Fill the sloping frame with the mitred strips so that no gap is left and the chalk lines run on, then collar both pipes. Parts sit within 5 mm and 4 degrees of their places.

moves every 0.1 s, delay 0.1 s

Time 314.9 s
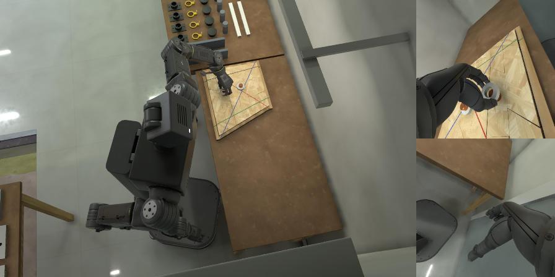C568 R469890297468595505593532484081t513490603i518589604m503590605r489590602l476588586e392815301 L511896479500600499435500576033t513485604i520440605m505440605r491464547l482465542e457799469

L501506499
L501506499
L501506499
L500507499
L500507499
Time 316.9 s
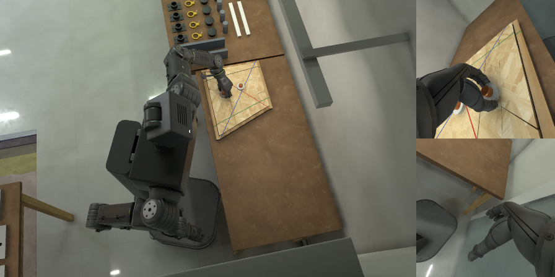C568 R469890297468595505593532484081t513490603i518589604m503590605r489590602l476588586e392815301 L511903479500600499435500576039t513489605i520437606m505437605r491464547l482465542e459806467

Lt499504500m500493500r501503504l500501503
Lt500501500r500501505l501501505
hold
L501498499t500502500i500496500m501497500r500499503l501501503
L501492499t500508500i500491500m501492500r500500502
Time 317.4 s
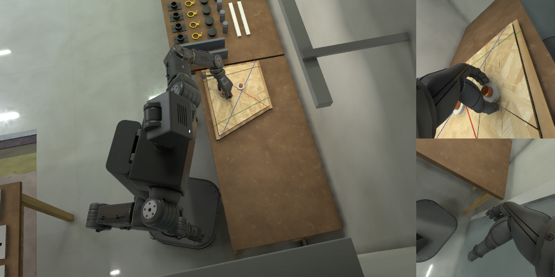C568 R469890297468595505593532484081t513490603i518589604m503590605r489590602l476588586e392815301 L511903479500600499435500576052t513494605i520430606m505429605r491466553l482467548e459806467

L500483498t500513500i500486500m500486500l500500502
L499472495t500515499i500485499m500485500r500500501l500500501
L498464491e479474507
L498459484e471476502
L496458479e464483496
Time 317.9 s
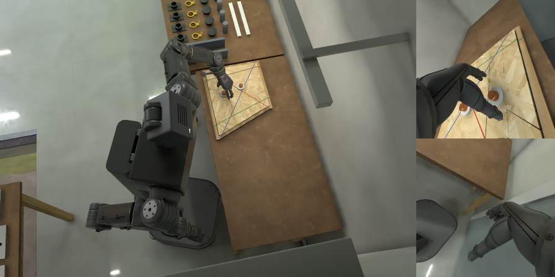C568 R469890297468595505593532484081t513490603i518589604m503590605r489590602l476588586e392816301 L511895478500600500435500576081t513509604i520413605m505412606r492466555l482467550e455798469

L495459473e459495488
L494462470e456506480
L494467469e459512477
L493472469e465512477
L494477470e473511480
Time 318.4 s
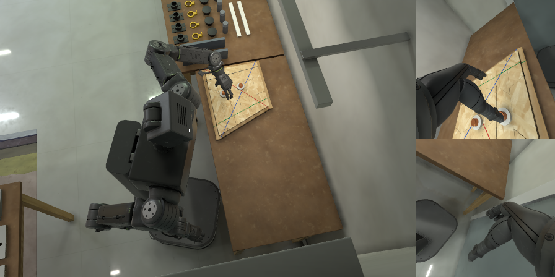C568 R469890297468595505593532484081t513490603i518589604m503590605r489590602l476588586e392815301 L509878467500600500435500576081t513510603i520413605m505411606r492466555l482467550e437795464

L495482473e478510482
L497487478e484509485
L498491484e489508488
L499494490e493508491
L500497494e496508493
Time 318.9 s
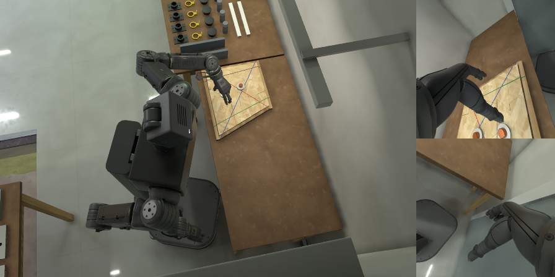C568 R469890297468595505593532484081t513490603i518589604m503590605r489590602l476588586e392815301 L506870456500600500435500576081t513510603i520413605m505411606r492466555l482467550e428799456

hold
hold
hold
hold
hold
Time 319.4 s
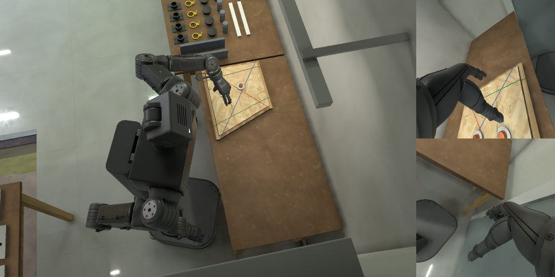C568 R469890297468595505593532484081t513490603i518589604m503590605r489590602l476588586e392816301 L506869455500600500435500576081t513510603i520412605m505411606r492466555l482467550e427801455

hold
hold
hold
hold
hold
